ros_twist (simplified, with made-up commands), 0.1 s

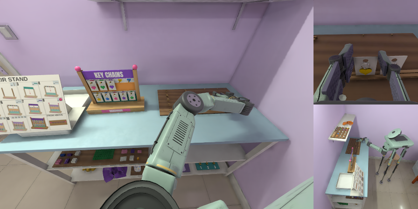R 664 -683 91, 88 -33 -34, -35 -94 0, 45. Base. Head -21 42. Camera 235 -30 552, 70 -27 -66, -35 -94 0

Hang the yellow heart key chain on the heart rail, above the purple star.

twist: {linear: {x: -0.001, y: 0.000, z: 0.153}, angular: {x: 0.00, y: 0.00, z: 0.00}}
gripper: {position: 0.042}
cmd_vel: {linear: {x: 0.000, y: 0.000}, angular: {z: 0.00}}
head: {pan: 0.00, tilt: 0.00}
